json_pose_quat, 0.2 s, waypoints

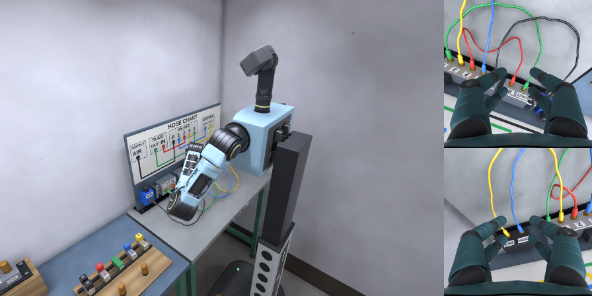R 369 -250 200, 30 -2 -95, 33 94 9, 35, tips 18 -26 131, 19 26 131, -19 26 131, -19 -26 131. L 372 97 202, 28 -12 -95, -31 93 -21, 35, tips 19 26 131, 19 -25 131, -19 -26 131, -19 26 131. Base. Camera -306 810 892, 50 -74 -45, -82 -58 4
{"right": {"position": [0.369, -0.250, 0.200], "rotation": [0.151, 0.175, 0.973, 0.017], "gripper": 0.035, "thumb": [0.018, -0.026, 0.131], "index": [0.019, 0.026, 0.131], "middle": [-0.019, 0.026, 0.131], "ring": [-0.019, -0.026, 0.131]}, "left": {"position": [0.372, 0.097, 0.202], "rotation": [0.132, -0.168, 0.973, -0.084], "gripper": 0.035, "thumb": [0.019, 0.026, 0.131], "index": [0.019, -0.025, 0.131], "middle": [-0.019, -0.026, 0.131], "ring": [-0.019, 0.026, 0.131]}, "base": [0.000, 0.000, 0.000]}

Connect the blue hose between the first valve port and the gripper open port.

{"done": true}
